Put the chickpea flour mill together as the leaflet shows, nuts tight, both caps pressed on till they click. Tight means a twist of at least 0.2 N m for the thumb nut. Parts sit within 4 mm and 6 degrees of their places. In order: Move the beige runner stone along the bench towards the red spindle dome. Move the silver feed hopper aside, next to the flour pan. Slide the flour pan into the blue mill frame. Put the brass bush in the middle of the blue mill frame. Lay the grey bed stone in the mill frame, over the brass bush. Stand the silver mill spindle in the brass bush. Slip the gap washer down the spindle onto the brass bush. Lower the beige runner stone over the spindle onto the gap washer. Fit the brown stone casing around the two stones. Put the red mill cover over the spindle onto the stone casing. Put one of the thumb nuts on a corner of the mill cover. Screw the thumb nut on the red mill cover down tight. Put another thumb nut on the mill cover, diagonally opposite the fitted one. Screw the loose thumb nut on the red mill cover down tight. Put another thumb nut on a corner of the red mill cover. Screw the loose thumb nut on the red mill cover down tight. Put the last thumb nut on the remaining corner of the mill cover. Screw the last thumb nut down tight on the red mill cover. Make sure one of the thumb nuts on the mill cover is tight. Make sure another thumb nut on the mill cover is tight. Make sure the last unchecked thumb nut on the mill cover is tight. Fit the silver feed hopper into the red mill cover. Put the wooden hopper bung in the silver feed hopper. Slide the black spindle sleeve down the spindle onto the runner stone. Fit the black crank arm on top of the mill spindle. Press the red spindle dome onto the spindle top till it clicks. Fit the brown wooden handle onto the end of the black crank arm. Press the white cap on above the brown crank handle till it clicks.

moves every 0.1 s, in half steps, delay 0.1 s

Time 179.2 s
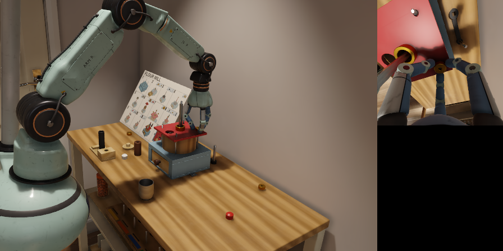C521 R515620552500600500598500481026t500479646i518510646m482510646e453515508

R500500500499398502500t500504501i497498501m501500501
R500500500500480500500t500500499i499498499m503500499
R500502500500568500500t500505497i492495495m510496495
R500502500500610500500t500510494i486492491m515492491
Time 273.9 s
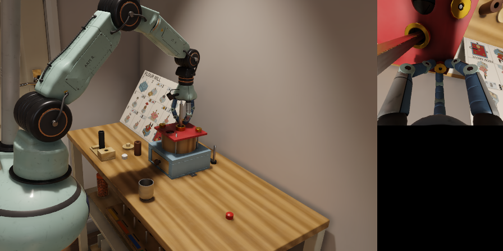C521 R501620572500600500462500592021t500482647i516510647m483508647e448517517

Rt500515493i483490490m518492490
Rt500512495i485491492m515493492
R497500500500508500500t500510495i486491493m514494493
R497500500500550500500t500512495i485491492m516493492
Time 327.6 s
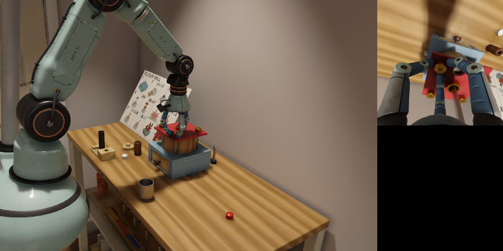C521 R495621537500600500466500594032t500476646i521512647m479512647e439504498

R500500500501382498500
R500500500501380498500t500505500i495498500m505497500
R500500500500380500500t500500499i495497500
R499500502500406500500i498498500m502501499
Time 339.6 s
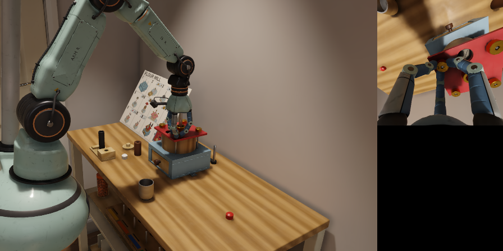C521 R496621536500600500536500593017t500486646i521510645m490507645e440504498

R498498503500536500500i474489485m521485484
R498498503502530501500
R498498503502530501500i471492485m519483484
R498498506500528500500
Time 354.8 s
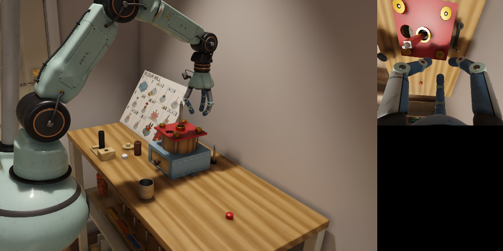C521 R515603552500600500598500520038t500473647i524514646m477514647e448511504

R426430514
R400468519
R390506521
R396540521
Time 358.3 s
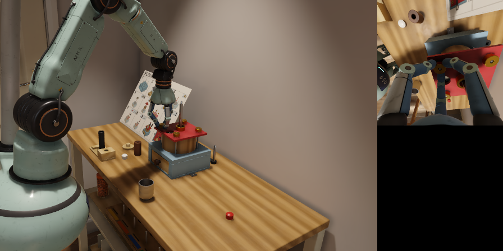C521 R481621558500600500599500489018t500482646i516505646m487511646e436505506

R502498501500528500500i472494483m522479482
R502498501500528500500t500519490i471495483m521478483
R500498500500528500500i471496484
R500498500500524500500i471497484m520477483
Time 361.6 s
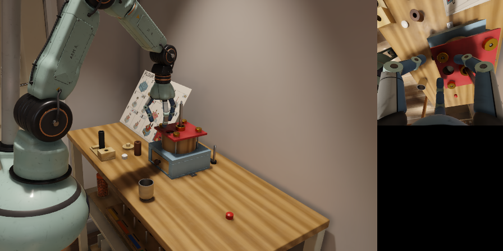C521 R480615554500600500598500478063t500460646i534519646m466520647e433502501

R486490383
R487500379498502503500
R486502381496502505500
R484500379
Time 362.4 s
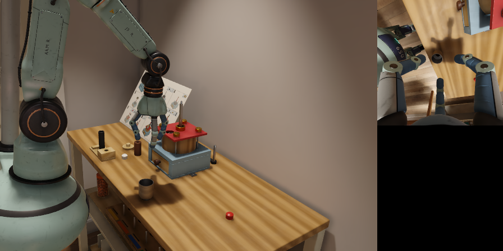C521 R473614505495600500597505476065t500459646i535520646m465520647e417493480

R495584451496500502500
R499574479
R499548492
R498522499
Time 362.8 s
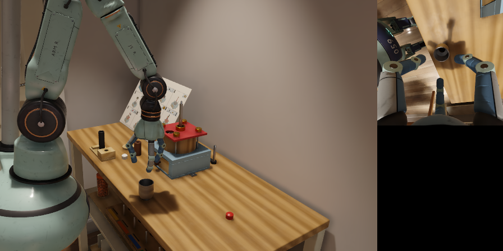C521 R472630493493600499597506475065t500459646i535520646m465520647e427496483

hold
hold
hold
hold
R501514498
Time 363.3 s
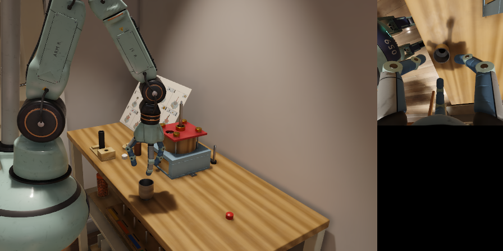C521 R471632493494600498597506475065t500459646i535520646m465520647e429497483

R503530500500498500500
R504542501
R503548500500498500500
R500548500500498500500
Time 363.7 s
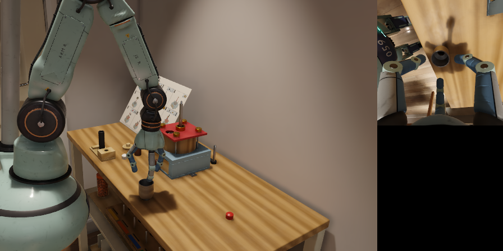C521 R472639493493600498597506476065t500459646i535520646m465520647e435499485

R497546500
R497538500
R498528499
R498516499
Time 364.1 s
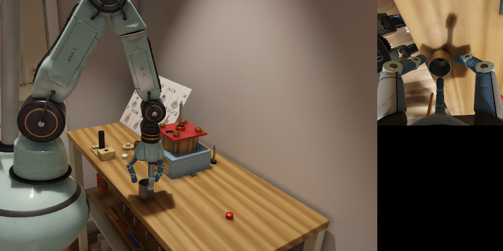C521 R472647493493600498597506477065t500459646i535520646m465520647e445504488

hold
hold
Rt500505500i495497500m506497499
Rt500511500i490494500m511494499
Rt500511500i490494500m511494500
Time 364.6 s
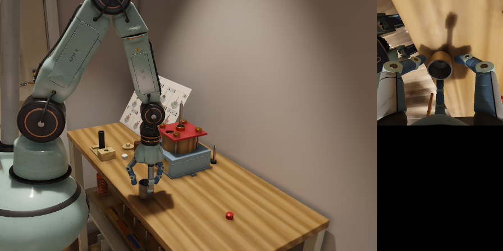C521 R472649493493600498597506477063t500460646i534520646m466520647e447505489

Rt500511500i490494500m510494500
Rt500501500i498499500m501499500
Rt500505498i493496497m507496497
Rt500510496i486492494m513492494
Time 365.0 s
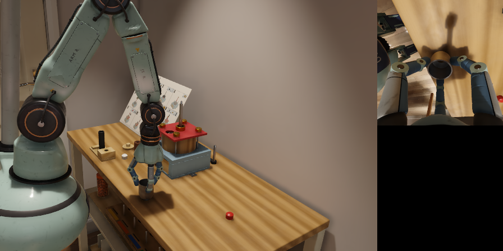C521 R472649493494600498597506477046t500469647i527515647m474515647e447505489

Rt500512495i484491493m515491493
hold
hold
R502484501i486491494
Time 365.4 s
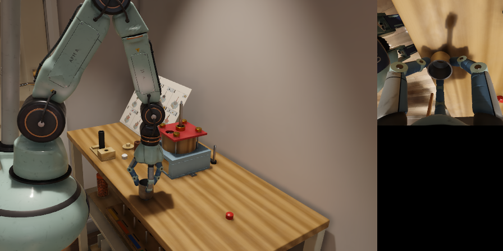C521 R472649493493600498597506477043t500470646i526515646m475514646e447505489

R504462501
R504430501
R504404501
R504386501
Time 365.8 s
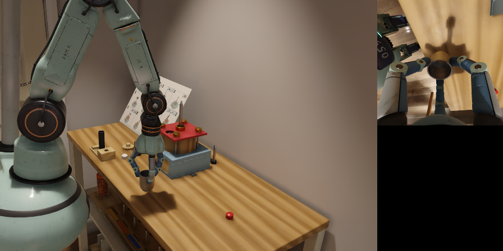C521 R472641493494600498597506477043t500470646i526514646m475514646e439501486

R503382502
R505382514500494500500
R508388532500486500500
R518420565499472502500
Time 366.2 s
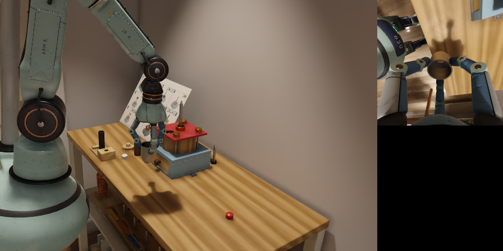C521 R473613495495600498598505480043t500470646i526514646m475514646e416493480

R528452598499458502500
R531480617502452501500
R531496623503448500500
R530502622503448500500
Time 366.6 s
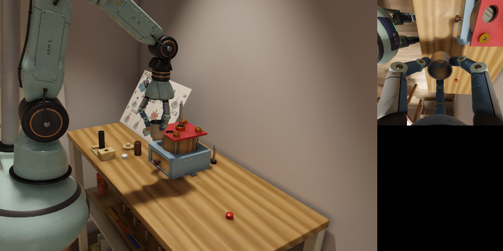C521 R478603512495600496600505506043t500470646i526514646m475514646e417493481

R531502620503448500500
R531502617504450498500
R528504608504454498500
R518514572503470500500
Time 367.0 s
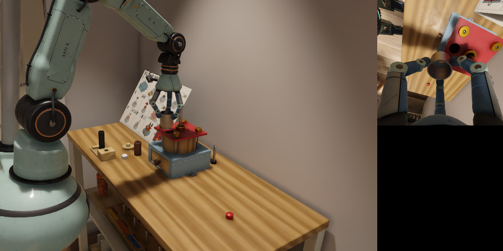C521 R486603541498600496588504546043t500470646i526514646m475514646e429498492

R507522536503484500500
R503516512
hold
hold
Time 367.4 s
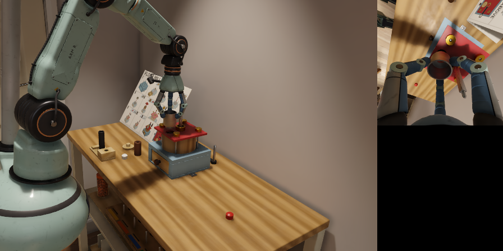C521 R488606548498600496583503556043t500470646i526514646m475514646e434501499

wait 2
R502502501
R502506501
R502508501499498502500
R502508501
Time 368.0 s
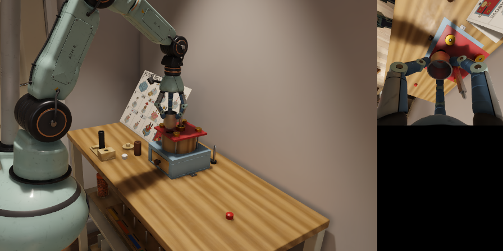C521 R488607548498600497583503556043t500470646i526514646m475514646e434502499

R502510501499500502500
R502510501
R502510501
R500510500
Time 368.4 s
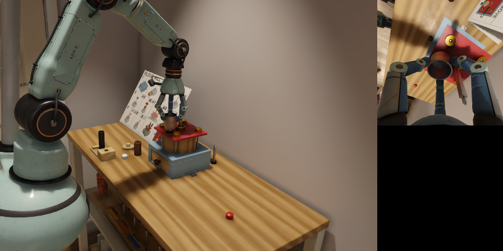C521 R489609548497600496583505556043t500470646i526514646m475514646e435503500

R498510499
R500510500
R500510500
R500510500
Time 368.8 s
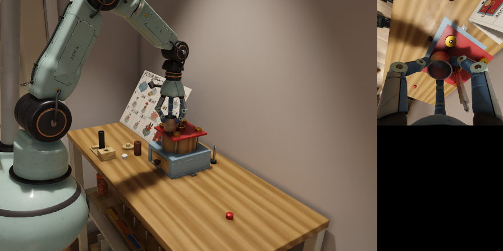C521 R488611548497600496583505556043t500470646i526514646m475514646e436503501

R500510500
R500510500
hold
R500500500
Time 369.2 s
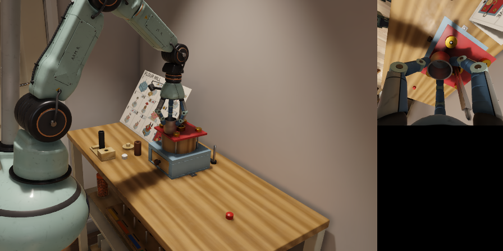C521 R489613548497600496583505556043t500470646i526514646m475514646e437504501

hold
R500500500
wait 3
Rt500508498i490494496m510495497
Rt500502499i497498499m503498499
Rt500499500i501501500m499501500
Rt500497500i503502500m497502500
Rt500495500i505503500m495503500
Rt500491500i508505500m492505500
Rt500494500i506504500
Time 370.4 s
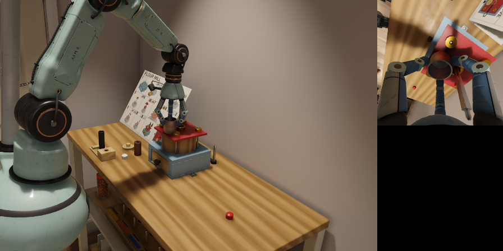C521 R489613548497600496583505556050t500466646i529516646m472516646e437504501

Ri503502500
hold
hold
R500484500
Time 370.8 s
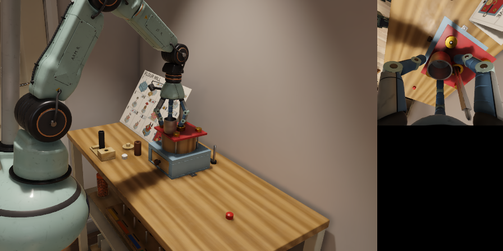C521 R489613548497600496583505556064t500460646i535520646m465520646e437504501

R498464503t500505501i495497501m504497501
R487440510t500511501i490494501m510494501
R472428524500498500500t500511500i490494500m510494500
R442450549500496500500t500502499i496498499m503498499
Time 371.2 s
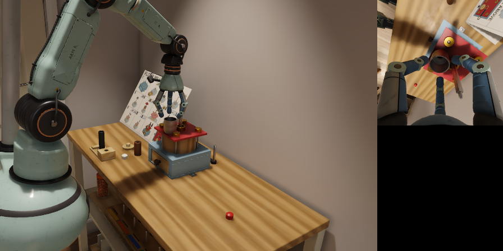C521 R487606549497600496583504556054t500465647i531517647m469518647e434502499

R417482572501494498500t500507498i490495497m509495497
R405500581503492500500t500502500i496498499m503498499
R403504579503492500500t500507498i491495497m509495497
R403510579503494500500t500500501i502501501m499501501
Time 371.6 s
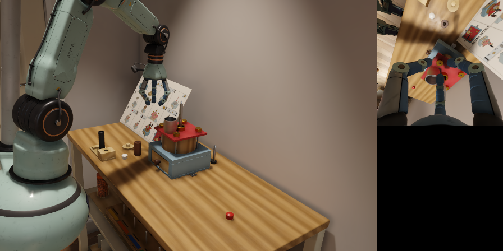C521 R472600563499600497580503560035t500473645i521512645m478513645e428500501

R404520578504494501500t500502500i497499500m503499500
R412542571504494501500t500498502i505503502m496502502
R423566564503494500500
R441592550502496501500
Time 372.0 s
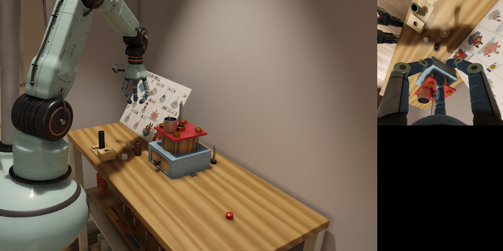C521 R450606581500600498577501564033t500474646i521512646m479512646e424502509

R459610534503498502500
R478616516
R492610504
R500582500
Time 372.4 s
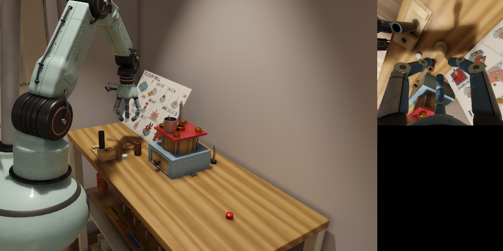C521 R442629588500600499576501565038t500473647i523514647m477513646e425510522

R501552498
R501526498
R500508500
hold
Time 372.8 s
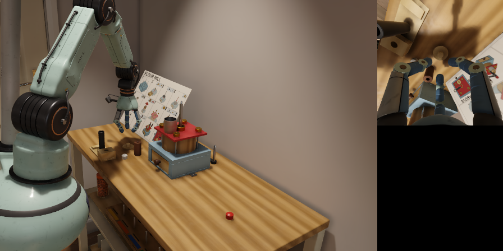C521 R442639588500600499576501565038t500473647i523514647m477513646e427515529

hold
hold
R500514500500498500500
R503528500
R503542500
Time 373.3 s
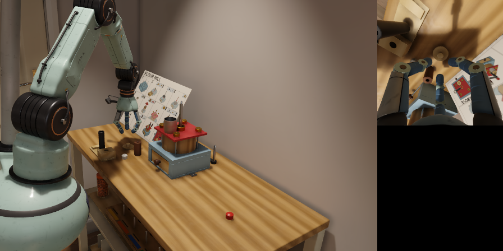C521 R442641588499600500575501566038t500473647i523514647m477513646e427516529

R502548501
R502550501
R500546500
R500538500
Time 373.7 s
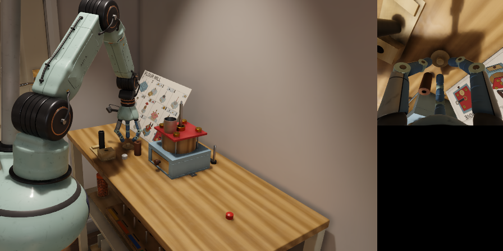C521 R442651588499600499575501566038t500473647i523514647m477513646e429521534

R500528500
R500516500
hold
hold
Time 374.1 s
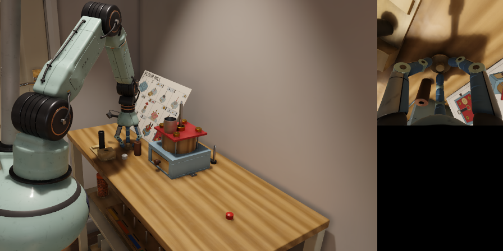C521 R442656588499600499575501566038t500473647i523514647m477513646e430525537

Rt500506499i496497500m504498500
hold
Rt500505500i496497500
Rt500504500i496498500m504498500
Rt500504500i496498500m504498500
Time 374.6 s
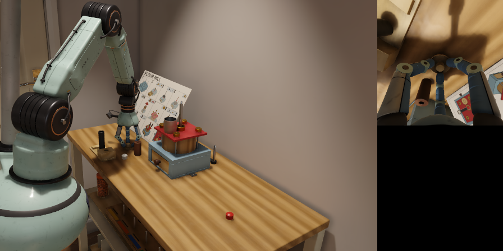C521 R442656588500600500575501566029t500478646i520511647m480512646e430524537

Rt500505500i495498500m504498500
Rt500504500i495498500m504498500
Rt500504500i495497500m504498500
Rt500505500i496497500m504498500
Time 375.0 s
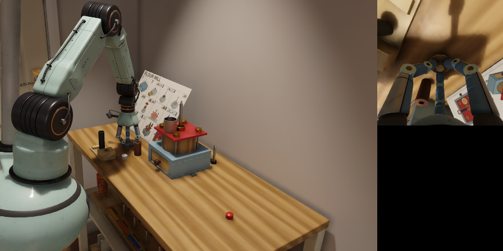C521 R442656588500600500575501566019t500483646i516509647m484509646e430524537

Ri498498500m504498500
Rt500504498i494496496m505497497
Rt500508495i488493492m511493493
Rt500512493i483490489m516490490
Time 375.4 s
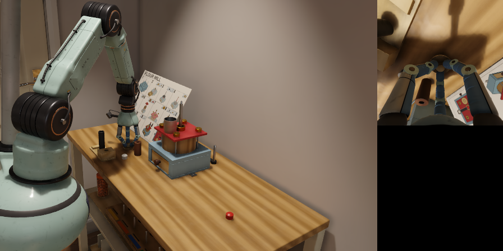C521 R442656588500600500575501566014t500486647i513508647m486508647e430524537

Rm515491491
Ri485492491m515492491
hold
hold
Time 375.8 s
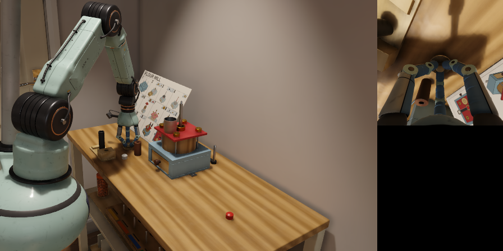C521 R442656588500600500575501566011t500487646i512507646m487507646e430524537

R500484500
R500462500
R500432500
R500406500
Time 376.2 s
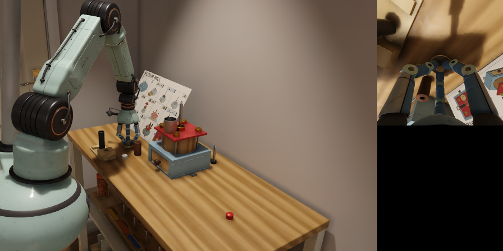C521 R442654588500600500575500566011t500487646i512507646m487507646e429522535

R500388500
R500382500
R505378496
R514382488
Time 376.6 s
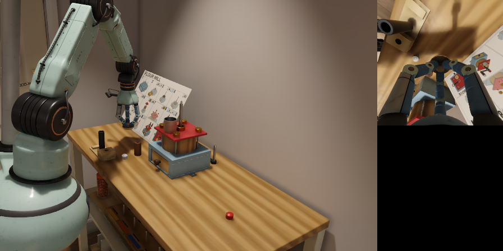C521 R442633588500600500575500566011t500487646i512507646m487507646e426511524

R530390475
R547398463498504499500
R567422446498506499500
R581446434497506500500
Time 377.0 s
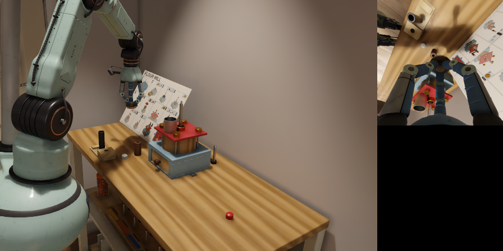C521 R448605583500600500576500565011t500487646i512507646m487507646e423503510

R591470428499506502500
R594486424500506500500
R597496421498508499500
R596500422498508499500
